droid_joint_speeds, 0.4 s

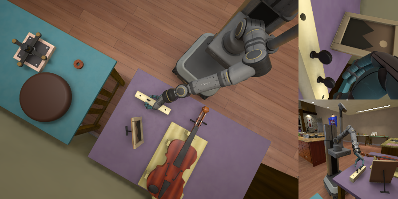R joints -32 48 -49 97 -49 -3 31, 622 -137 87, 17 -69 -71, 97 23 0, 28, tips 13 19 104, 17 59 105, 4 59 105. Torso joints 426. Base. Camera 679 -85 1108, -6 -5 -100, -67 74 0

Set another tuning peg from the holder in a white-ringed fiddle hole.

[-0.09, 0.24, -0.13, 0.00, 0.17, -0.14, 0.05, 0.84, 0.000, 0.011, 0.000, 0.000, -0.014, 0.000, 0.000, -0.014, 0.000, 0.000, 0.000, 0.000, 0.000]
